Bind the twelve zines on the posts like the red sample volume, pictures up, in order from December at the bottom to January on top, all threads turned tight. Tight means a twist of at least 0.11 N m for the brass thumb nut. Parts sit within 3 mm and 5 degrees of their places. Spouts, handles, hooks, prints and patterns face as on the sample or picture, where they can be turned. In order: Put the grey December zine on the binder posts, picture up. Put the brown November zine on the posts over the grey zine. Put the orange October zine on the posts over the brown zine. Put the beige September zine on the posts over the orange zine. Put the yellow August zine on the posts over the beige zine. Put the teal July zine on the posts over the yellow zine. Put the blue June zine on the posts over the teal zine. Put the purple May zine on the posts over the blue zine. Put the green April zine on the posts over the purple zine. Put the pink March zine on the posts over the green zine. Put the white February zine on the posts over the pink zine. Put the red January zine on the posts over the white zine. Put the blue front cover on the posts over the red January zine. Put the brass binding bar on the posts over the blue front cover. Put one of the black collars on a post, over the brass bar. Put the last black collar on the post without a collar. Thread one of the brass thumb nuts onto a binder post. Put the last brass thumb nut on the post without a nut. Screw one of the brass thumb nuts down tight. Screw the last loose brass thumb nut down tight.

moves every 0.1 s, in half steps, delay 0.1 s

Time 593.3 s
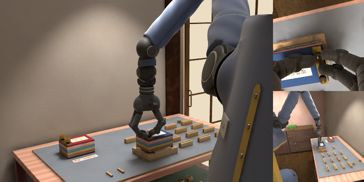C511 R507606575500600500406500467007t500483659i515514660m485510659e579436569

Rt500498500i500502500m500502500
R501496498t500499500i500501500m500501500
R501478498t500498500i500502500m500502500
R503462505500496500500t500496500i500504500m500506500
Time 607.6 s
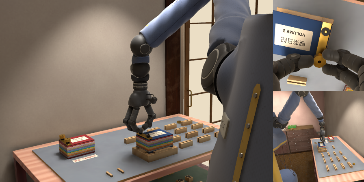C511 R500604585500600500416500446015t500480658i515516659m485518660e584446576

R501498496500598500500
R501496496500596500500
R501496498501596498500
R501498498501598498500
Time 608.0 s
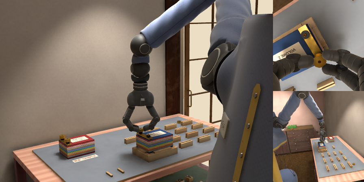C511 R500604585500600500401500514014t500480658i515516659m485518660e587451578

R499498498500598500500
R501498498500598500500
R501496498498598499500
R501496498498574499500e502514507
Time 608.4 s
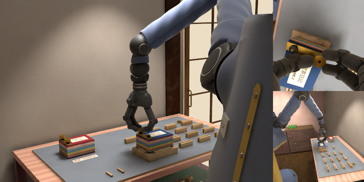C511 R500604585500600500434500575014t500480658i515516659m485517660e590455580

R501498498500534500500
hold
R501496498500500500500
Rt500505497i500497499m500495498
R501498498t500503498i500499499m500498499
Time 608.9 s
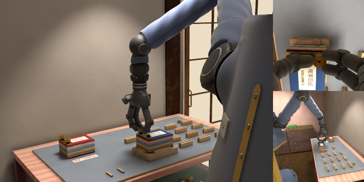C511 R500604585500600500446500584016t500479658i515516659m485518660e590455580

Rt500499500i500501500m500501500
Rt500498500i500502500m500502500
Rt500497500i500503500m500503500
Rt500496500i500504500m500504500
Rt500495500i500507500m500505500
Rt500497500
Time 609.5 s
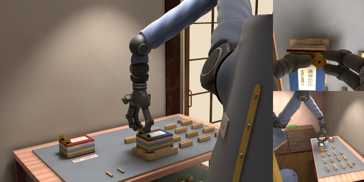C511 R500604585500600500446500584024t500475658i515520659m485522660e590455580

Rt500499500m500503500
hold
hold
R501484498
R502468499
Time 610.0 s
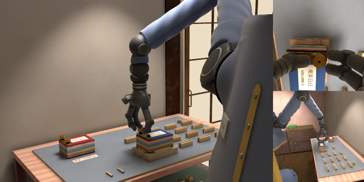C511 R500604585500600500446500584028t500474658i515524660m485524660e590455580

R511460518500494500500
R526466552500482500500
R541484581500472500500
R547504593500466500500
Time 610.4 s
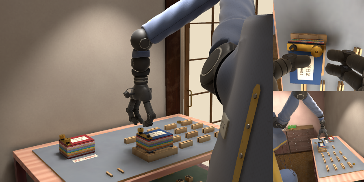C511 R503597592500600500439500580028t500474658i515524660m485525660e595450576

R550514598500462500500
R548516598502458501500
R549514596502454501500
R549514596502452501500
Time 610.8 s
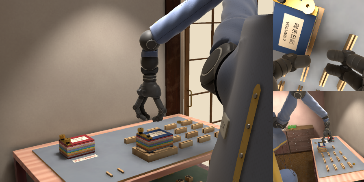C511 R513601613500600499419500559028t500474658i515524660m485525660e595449575

R549516596502452501500e474502509
R547516595502450501500
R546516597502448501500
R546516597504446501500
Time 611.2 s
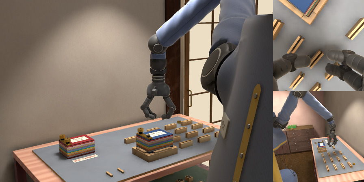C511 R525605636500600499402500522028t500474658i515524660m485525660e591449576

R549516596504446501500
R549514596502448499500
R549516596502448499500
R549518596502448501500
